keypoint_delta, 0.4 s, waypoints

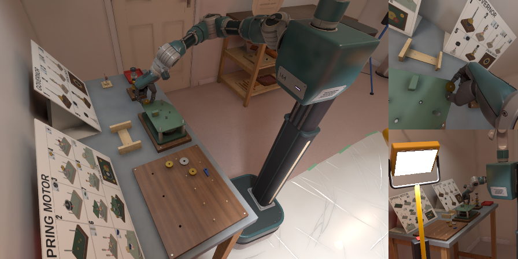R -172 577 763, 1 100 0, -99 1 -15, 17, tips 16 24 125, 15 68 125, 7 45 69, -10 42 62, -21 40 56. Base. Camera 671, 5 70 72, 100 -7 0

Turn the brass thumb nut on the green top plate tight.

R499499500491500499510500502t483508499i517492499m500500500r500500500l500500500 B500500500
